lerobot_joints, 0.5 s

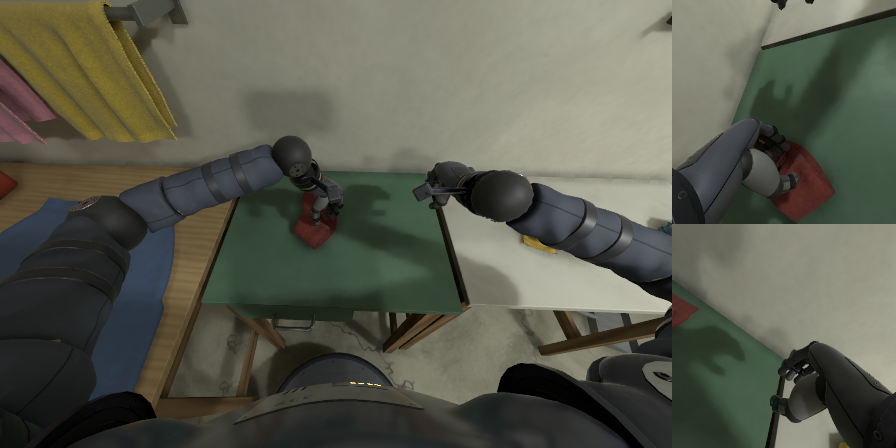R joints 45 66 -51 137 28 -81 69, 491 -255 932, 26 -3 -97, 96 -10 26, 31, tips 15 24 124, 21 70 125, 4 70 125, -12 71 122, -27 73 110. L joints 70 24 -77 98 64 -75 21, 502 3 855, -15 18 -97, -61 75 24, 34, tips 15 -22 125, 21 -71 125, 4 -71 125, -13 -72 121, -27 -74 109. Torso joints 641. Base. Head -3 54. Camera 123 -5 1343, 59 -4 -81, -6 -100 0
{"right_j1.pos": 45.4, "right_j2.pos": 65.7, "right_j3.pos": -51.3, "right_j4.pos": 136.5, "right_j5.pos": 27.6, "right_j6.pos": -80.6, "right_j7.pos": 69.4, "right_grip.pos": 32, "right_thumb_x.pos": 15.0, "right_thumb_y.pos": 24.0, "right_thumb_z.pos": 124.3, "right_index_x.pos": 21.3, "right_index_y.pos": 70.2, "right_index_z.pos": 125.2, "right_middle_x.pos": 4.0, "right_middle_y.pos": 70.0, "right_middle_z.pos": 125.3, "right_ring_x.pos": -12.4, "right_ring_y.pos": 70.6, "right_ring_z.pos": 121.8, "right_little_x.pos": -27.1, "right_little_y.pos": 72.7, "right_little_z.pos": 109.6, "left_j1.pos": 70.0, "left_j2.pos": 24.0, "left_j3.pos": -77.5, "left_j4.pos": 98.5, "left_j5.pos": 64.3, "left_j6.pos": -74.8, "left_j7.pos": 21.3, "left_grip.pos": 35, "left_thumb_x.pos": 15.0, "left_thumb_y.pos": -22.3, "left_thumb_z.pos": 124.5, "left_index_x.pos": 20.8, "left_index_y.pos": -71.3, "left_index_z.pos": 125.4, "left_middle_x.pos": 4.1, "left_middle_y.pos": -71.4, "left_middle_z.pos": 125.2, "left_ring_x.pos": -12.6, "left_ring_y.pos": -71.8, "left_ring_z.pos": 121.3, "left_little_x.pos": -27.5, "left_little_y.pos": -73.9, "left_little_z.pos": 109.4, "t1.pos": 641.2, "forward.pos": 0.0, "left.pos": 0.0, "turn_left.pos": 0.0, "pan.pos": -3.4, "tilt.pos": 53.9}

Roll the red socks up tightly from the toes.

{"right_j1.pos": 45.4, "right_j2.pos": 65.7, "right_j3.pos": -51.3, "right_j4.pos": 136.6, "right_j5.pos": 27.6, "right_j6.pos": -80.7, "right_j7.pos": 69.4, "right_grip.pos": 33, "right_thumb_x.pos": 15.2, "right_thumb_y.pos": 23.8, "right_thumb_z.pos": 123.8, "right_index_x.pos": 21.3, "right_index_y.pos": 70.3, "right_index_z.pos": 125.2, "right_middle_x.pos": 4.0, "right_middle_y.pos": 70.3, "right_middle_z.pos": 125.1, "right_ring_x.pos": -12.4, "right_ring_y.pos": 70.7, "right_ring_z.pos": 121.8, "right_little_x.pos": -27.1, "right_little_y.pos": 72.9, "right_little_z.pos": 109.7, "left_j1.pos": 70.7, "left_j2.pos": 25.1, "left_j3.pos": -76.0, "left_j4.pos": 100.2, "left_j5.pos": 65.1, "left_j6.pos": -74.9, "left_j7.pos": 21.5, "left_grip.pos": 41, "left_thumb_x.pos": 14.6, "left_thumb_y.pos": -19.6, "left_thumb_z.pos": 124.5, "left_index_x.pos": 20.8, "left_index_y.pos": -73.8, "left_index_z.pos": 125.4, "left_middle_x.pos": 4.0, "left_middle_y.pos": -74.3, "left_middle_z.pos": 125.1, "left_ring_x.pos": -12.6, "left_ring_y.pos": -74.4, "left_ring_z.pos": 121.3, "left_little_x.pos": -27.4, "left_little_y.pos": -76.5, "left_little_z.pos": 109.4, "t1.pos": 641.2, "forward.pos": 0.0, "left.pos": 0.0, "turn_left.pos": 0.0, "pan.pos": -3.3, "tilt.pos": 53.8}
